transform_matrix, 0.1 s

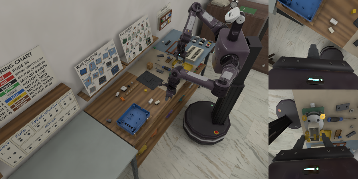R 393 -130 203, -9 -14 -99, 87 -50 0, 60. L 512 375 237, 20 6 -98, -7 -99 -8, 0. Base. Camera 562 1321 1440, 14 -64 -76, -99 -14 -6
right matrix: 0.494 0.865 -0.088 0.393 0.853 -0.501 -0.144 -0.130 -0.168 -0.004 -0.986 0.203; gripper: 0.060
left matrix: 0.978 -0.074 0.196 0.512 -0.089 -0.994 0.065 0.375 0.190 -0.081 -0.978 0.237; gripper: 0.000
base: 0.000 0.000 0.000

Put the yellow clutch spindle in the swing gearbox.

right matrix: 0.494 0.865 -0.087 0.393 0.853 -0.502 -0.144 -0.129 -0.168 -0.003 -0.986 0.197; gripper: 0.050
left matrix: 0.978 -0.075 0.196 0.512 -0.089 -0.994 0.064 0.375 0.190 -0.080 -0.978 0.237
